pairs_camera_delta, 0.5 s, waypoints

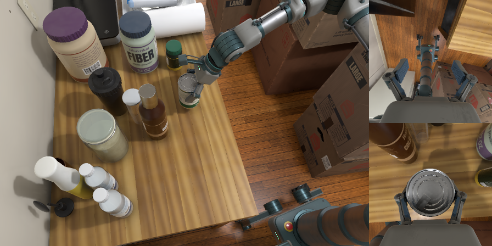R 9 -114 847, -53 45 72, -16 -88 44, 73. L 194 286 445, 1 44 90, -36 -84 42, 96. Base. Camera 1750, -1 -44 -90

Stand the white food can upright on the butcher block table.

R: position x=-11 y=+172 z=-85 rotation rx=-0.1 ry=-1.6 rz=-2.4 grip=-10 | L: position x=+0 y=+0 z=+0 | base forward=+0 left=+0 turn_left=+0.0
